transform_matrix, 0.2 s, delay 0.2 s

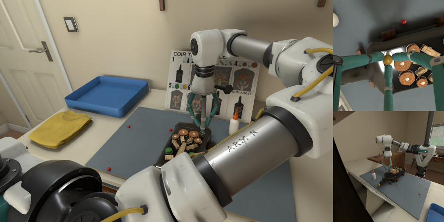R 559 -170 117, 0 0 -100, -77 63 0, 15, tips 0 -15 198, 11 7 198, -12 7 198. Camera 5 -362 576, 71 44 -55, 48 -87 -7
matrix: -0.633 -0.775 0.001 0.559 -0.775 0.633 0.003 -0.170 -0.003 0.001 -1.000 0.117; gripper: 0.015; thumb: 0.000 -0.015 0.198; index: 0.011 0.007 0.198; middle: -0.012 0.007 0.198

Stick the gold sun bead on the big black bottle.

matrix: -0.632 -0.775 0.004 0.560 -0.775 0.632 0.003 -0.169 -0.005 -0.001 -1.000 0.098; gripper: 0.000; thumb: 0.000 -0.012 0.198; index: 0.008 0.005 0.197; middle: -0.009 0.005 0.197
